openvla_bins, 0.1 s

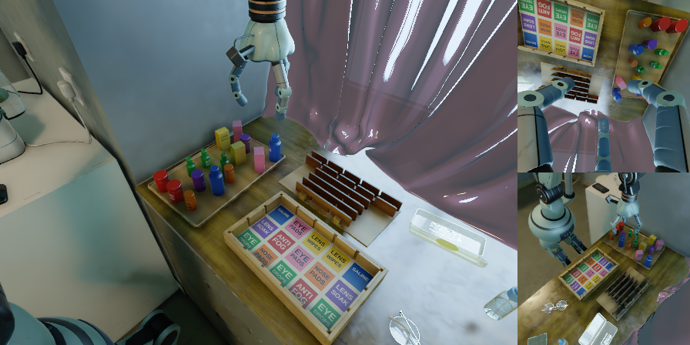R 16 -146 561, 2 72 69, -44 -62 65, 84, tips 0 -56 147, 41 23 147, -41 23 147. Base. Camera 573, -3 -73 -68

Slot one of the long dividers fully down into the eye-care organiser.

139 129 131 129 140 139 115 128 130 128 126 127 128 130 127 128 128 128 128
